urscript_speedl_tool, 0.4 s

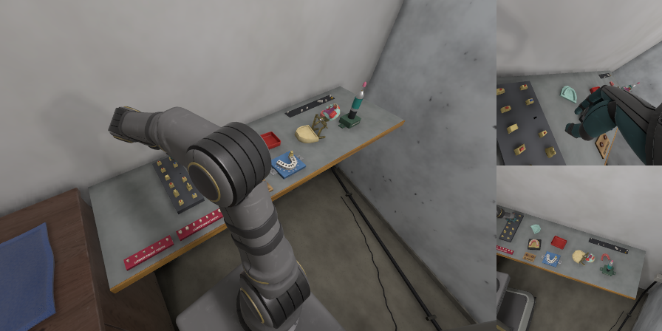R -205 481 481, 2 100 -1, 56 -1 83, 12, tips 13 22 104, 13 56 105, 6 37 63. Base. Head -39 48. Camera 608, 0 74 68, 100 0 0

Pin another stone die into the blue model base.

speedl(in_tool([0.017, -0.084, 0.105, 0.01, 0.01, 0.53]), a=5)
rq_move(216)
set_thumb([0.000, 0.000, 0.000])
set_index([0.000, 0.000, 0.000])
set_middle([0.000, 0.000, 0.000])
set_base([0.000, 0.000, 0.000])
set_head([0.00, 0.00])
